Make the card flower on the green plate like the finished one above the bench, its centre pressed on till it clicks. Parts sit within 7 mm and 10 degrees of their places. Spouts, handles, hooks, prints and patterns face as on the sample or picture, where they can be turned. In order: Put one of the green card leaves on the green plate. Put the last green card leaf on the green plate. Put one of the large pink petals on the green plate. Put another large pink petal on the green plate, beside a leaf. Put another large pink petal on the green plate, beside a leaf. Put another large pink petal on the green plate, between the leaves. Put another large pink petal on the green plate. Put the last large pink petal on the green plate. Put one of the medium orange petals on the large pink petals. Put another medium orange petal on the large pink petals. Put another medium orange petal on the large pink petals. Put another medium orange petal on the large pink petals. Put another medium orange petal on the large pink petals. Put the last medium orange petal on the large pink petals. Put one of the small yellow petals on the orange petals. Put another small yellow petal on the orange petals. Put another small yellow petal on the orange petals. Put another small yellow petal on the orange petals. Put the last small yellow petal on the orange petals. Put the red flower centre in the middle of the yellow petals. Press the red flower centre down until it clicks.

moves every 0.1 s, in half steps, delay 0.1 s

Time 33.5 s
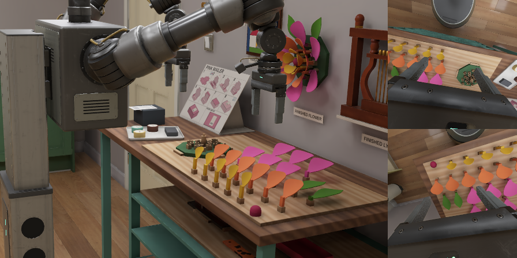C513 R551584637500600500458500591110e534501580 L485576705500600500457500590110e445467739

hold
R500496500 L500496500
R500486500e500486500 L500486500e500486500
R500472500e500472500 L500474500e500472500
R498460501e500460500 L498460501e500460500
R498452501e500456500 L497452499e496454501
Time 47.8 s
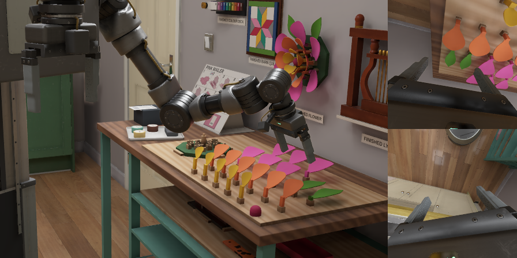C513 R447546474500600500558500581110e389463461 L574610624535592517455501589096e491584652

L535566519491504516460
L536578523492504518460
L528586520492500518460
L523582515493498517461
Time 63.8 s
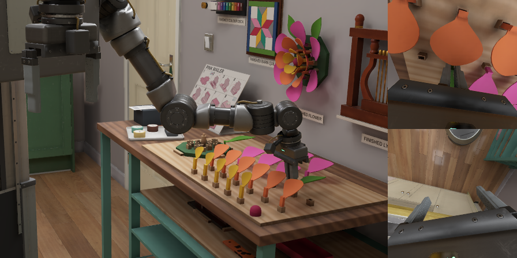C513 R447546474500600500558500581110e389463461 L575634648514599508455499589010e490584650

L493452532501490497500
L481456560502484495500
L471462585504482494500
L465470602504482494500
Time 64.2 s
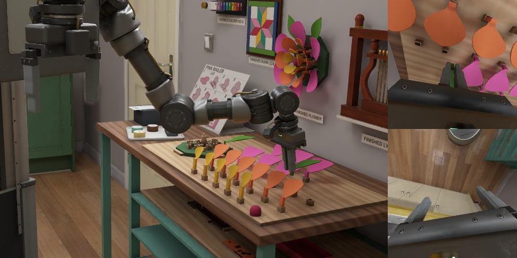C513 R447546474500600500558500581110e389463461 L571625659516598511446500584010e487586656

L463476605504484494500
L464482607504484494500
L463486605505484496500
L462490607505484496500
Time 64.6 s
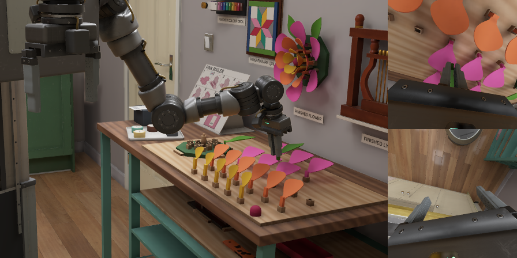C513 R447546474500600500558500581110e389463461 L564621681518597515437500578010e479588666

L461492605506484498500
L462492607506486498500
L462492607506486498500
L461494605504488499500
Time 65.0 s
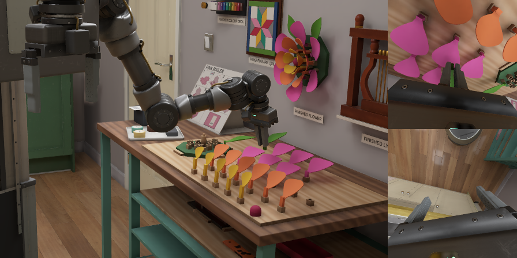C513 R447546474500600500558500581110e389463461 L556620703518596520429499571010e474589673

L461496605504488499500
L460498606502488499500
L459500604502490499500
L457502605502492499500
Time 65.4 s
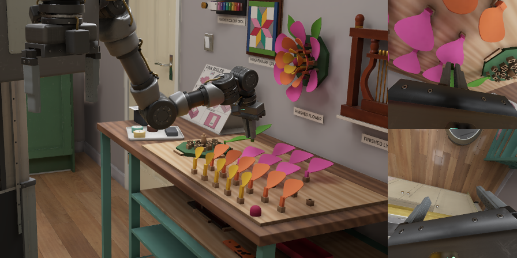C513 R447546474500600500558500581110e389463461 L548619725517596523424499565010e472588679

L458504602502494499500
L456506603501494502500
L456506603501494502500
L454506602498496501500
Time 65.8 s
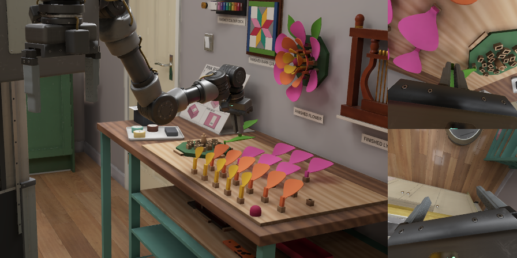C513 R447546474500600500558500581110e389463461 L539620746516596524421498561010e472585685

L455510599498496501500
L454512602498496501500
L453514600
L454518595498496501500
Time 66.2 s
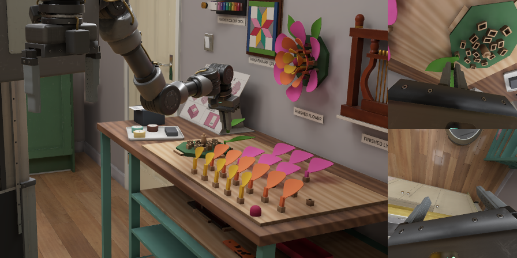C513 R447546474500600500558500581110e389463461 L529623767516596522420499560010e474580694

L456522590496496501500
L463526573496494501500
L473528554499494503500
L485528529501494502500
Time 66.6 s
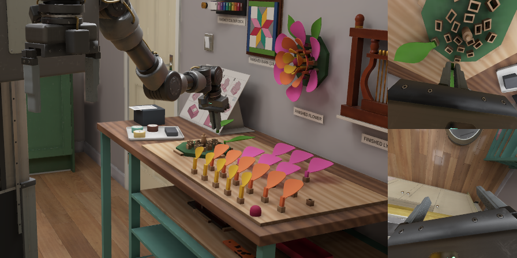C513 R447546475500600500558500581110e389463461 L522628782514597520418500557010e475571705

L494520513
L498512501500498500500
L500502500
hold
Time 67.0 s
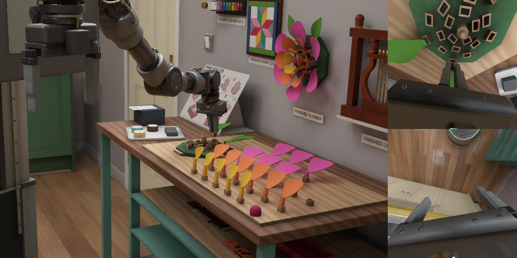C513 R447546474500600500558500581110e389463461 L521631784513597520417500555010e475570706

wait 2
L497500499504500499500
L497500499505500496500
L497502497505500496500
L497502497505500496500
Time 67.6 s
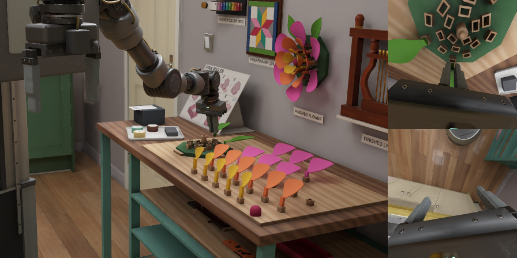C513 R447546474500600500558500581110e389463461 L521631784515596522417500555010e474572704

L497506499
L500510500
L500518500
L500524500
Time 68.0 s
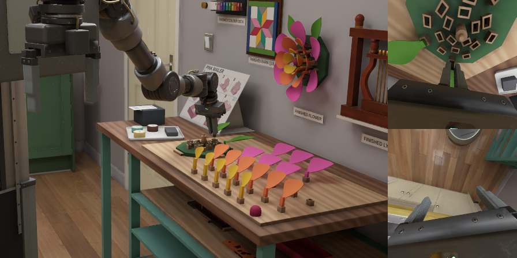C513 R447546474500600500558500581110e389463461 L520633784516596524417500555010e473573703

L500522500
L500518500
L500514500
hold
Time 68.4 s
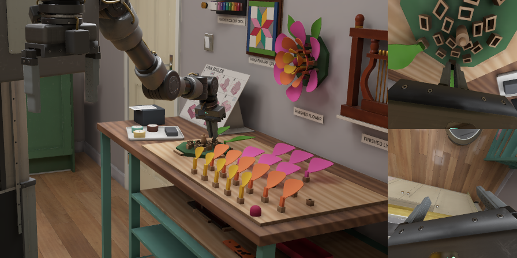C513 R447546474500600500558500581110e389463461 L520637784516596524417500555009e474572704

hold
hold
hold
L498502501500500500508
hold
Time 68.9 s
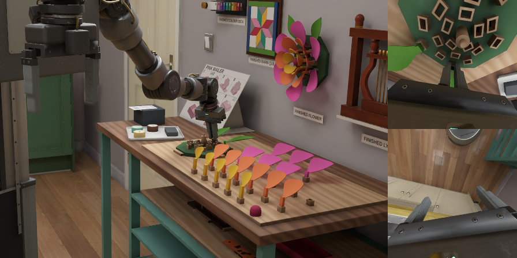C513 R447546474500600500558500581110e389463461 L520637784516596524417500555009e474572704

hold
L500500500
L499492498
L498480494
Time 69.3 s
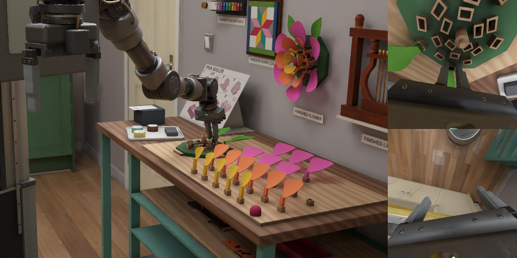C513 R447546475500600500558500581110e389463461 L520637784516596524417500555017e473573704

L495478498498500501500
L491488505493500505500
L493498511491500505500
L496508508
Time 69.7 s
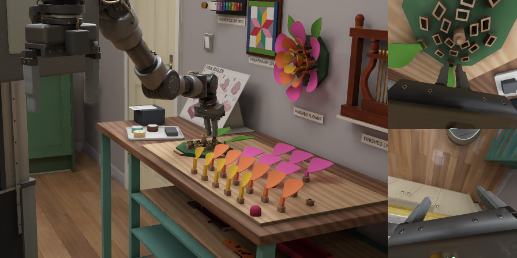C513 R447546474500600500558500581110e389463461 L519634784514597521417500555017e474571706

L499512503
L500510500
L499506498
hold
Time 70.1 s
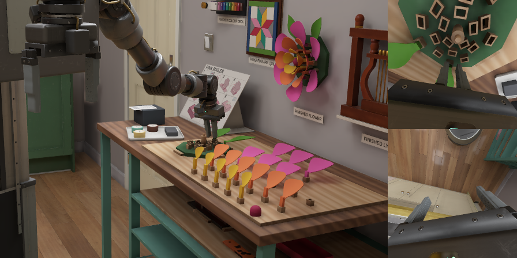C513 R447546474500600500558500581110e389463461 L519636784514597520417501555017e474570707

hold
hold
L500492500
L501478496
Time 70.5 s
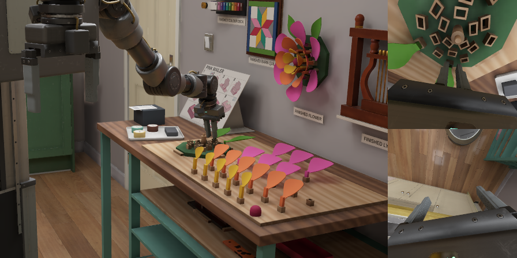C513 R447546474500600500558500581110e389463461 L519636784514597520417501555017e474570706

L505464485500504500500
L511456471500508500504
L524458442502510499500
L536462417503510497500
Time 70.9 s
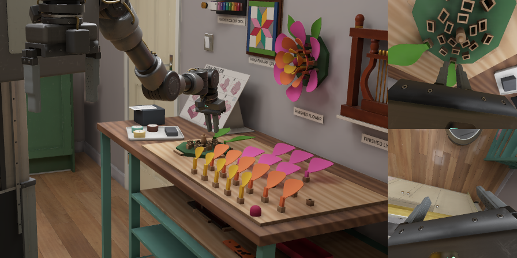C513 R447546475500600500558500581110e389463461 L521627778515597520419500559021e473575701

L542472400503508497500
L546478396503506497500
L546486396501506497500
L546490396501506497500
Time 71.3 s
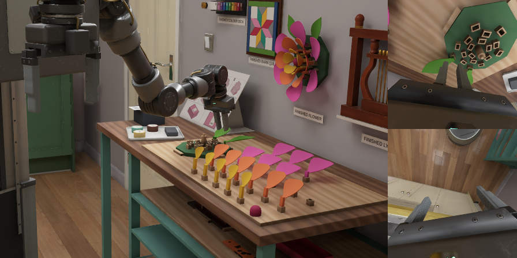C513 R447546474500600500558500581110e389463461 L530622758518596521422501563021e472584687

L543492395501506497500
L542494393
L542496393500506500500
L542500393500508500500
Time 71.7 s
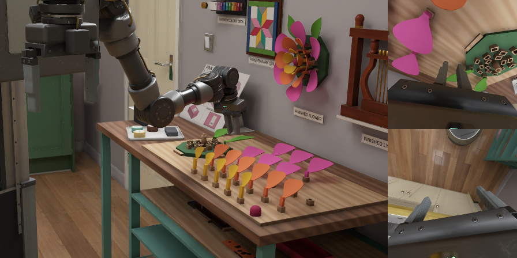C513 R447546474500600500558500581110e389463461 L539621736520596522425500566021e469589678

L542502391500508500500
L540504392499508503500
L535506392497510503500
L535508392497512503500
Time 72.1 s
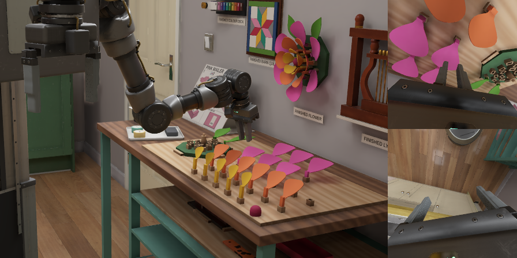C513 R447546474500600500558500581110e389463461 L547622713519596521429499570021e468591674

L535510390495516504500
L533514390495518504500
L530516389493520505500
L531520391491522505500
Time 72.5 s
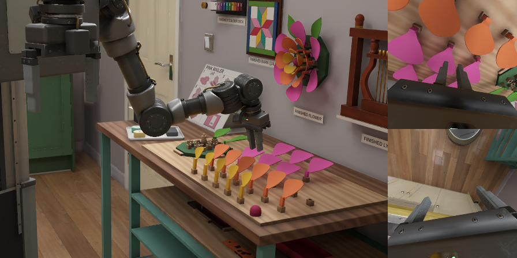C513 R447546474500600500558500581110e389463461 L554624691519597515438500578021e471592667

L528524396492522507500
L525530404492522507500
L520534427492520507500
L514534450492518507500
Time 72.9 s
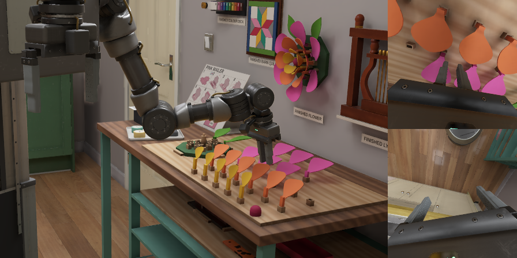C513 R447546474500600500558500581110e389463461 L559630671515599507451501587021e475592658

L508530474494512506500
L503522490497506503500
L502512499
hold
